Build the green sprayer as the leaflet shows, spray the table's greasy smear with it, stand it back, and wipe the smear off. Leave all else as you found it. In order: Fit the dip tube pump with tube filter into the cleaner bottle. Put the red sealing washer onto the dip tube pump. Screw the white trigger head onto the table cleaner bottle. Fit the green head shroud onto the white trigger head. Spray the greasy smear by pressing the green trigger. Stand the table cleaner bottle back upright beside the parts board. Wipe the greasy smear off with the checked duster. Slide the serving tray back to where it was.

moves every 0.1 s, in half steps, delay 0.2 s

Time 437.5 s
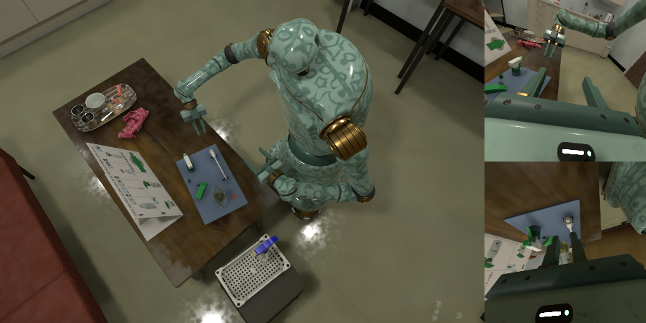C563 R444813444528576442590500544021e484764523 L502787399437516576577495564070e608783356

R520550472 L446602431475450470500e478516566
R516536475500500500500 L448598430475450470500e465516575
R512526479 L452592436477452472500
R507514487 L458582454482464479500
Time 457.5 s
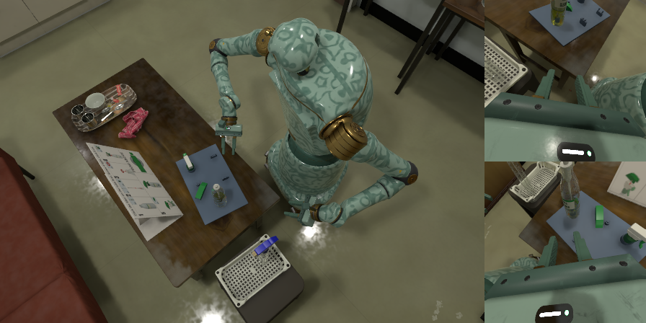C563 R477795407493567426400501510032e469752519 L538810349429562534544500590040e639759363

R494490476498508502496 L479504514500502500491
R488478451494516503500 L454512528502504502500
R479470424492524503500 L433520542502506502500
R474464406490530503500 L418526553500506502500e440562499
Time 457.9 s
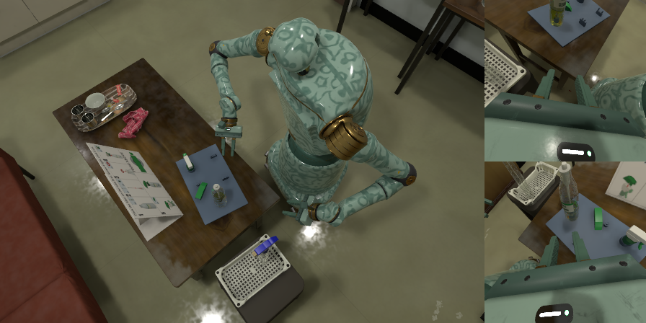C563 R476794403490566426401500513028e468753517 L535811351430562535545500590031e638760363

R473462398488534505500 L409530558500506502500e428568506
R473462396488534505500 L405532561502508504500e418566509
R476468408490530505500 L407530560502508504500
R479476424492524503500e526528409 L407530560502508502500
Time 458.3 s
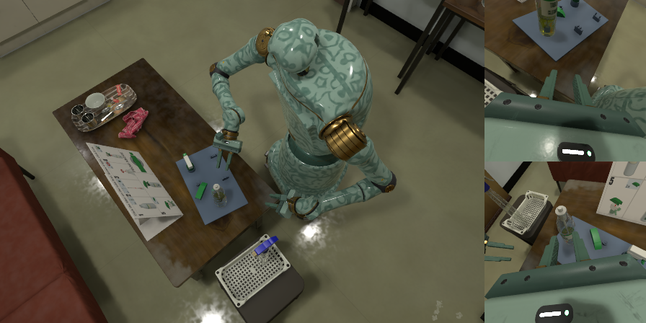C563 R470787383472560425406500535028e468765496 L516817363431560539549500587031e625773362

R481494445494516503500 L407530560502506502500
R485508463 L411530558500506504500
R490510483 L426530549500506502500
R497502494 L443532537500504502500e442518523
